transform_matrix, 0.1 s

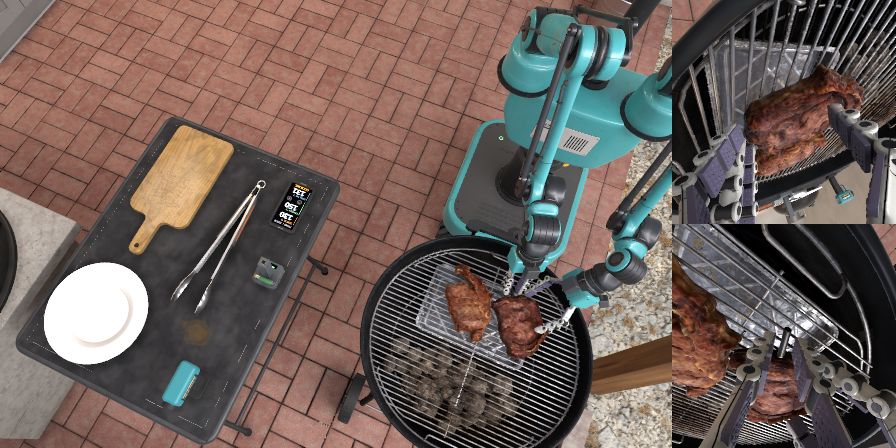R 616 -1 719, 23 11 -97, -44 90 0, 22. L 656 67 726, 43 -43 -79, 87 42 24, 95. Camera 1162 -276 2059, -36 -16 -92, -41 91 0
right matrix: -0.871 -0.435 0.230 0.616 -0.420 0.900 0.114 -0.001 -0.256 0.003 -0.967 0.719; gripper: 0.022
left matrix: -0.232 0.874 0.428 0.656 0.797 0.423 -0.432 0.067 -0.558 0.241 -0.794 0.726; gripper: 0.095

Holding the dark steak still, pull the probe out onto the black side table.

right matrix: -0.871 -0.435 0.229 0.617 -0.420 0.900 0.114 -0.001 -0.256 0.003 -0.967 0.717
left matrix: -0.232 0.874 0.427 0.658 0.798 0.422 -0.431 0.068 -0.557 0.241 -0.795 0.725
